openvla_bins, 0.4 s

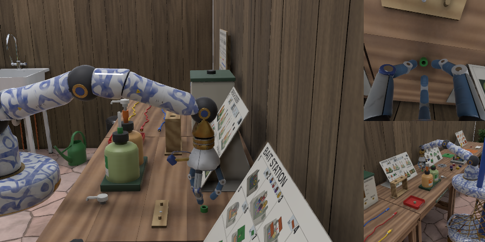R 62 214 1113, 1 96 27, 38 -25 89, 36, tips 0 -26 147, 22 13 146, -22 13 146. Base. Camera 549, -2 -96 -26

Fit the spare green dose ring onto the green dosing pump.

128 135 130 128 128 128 65 128 128 128 128 128 128 128 128 128 128 128 128
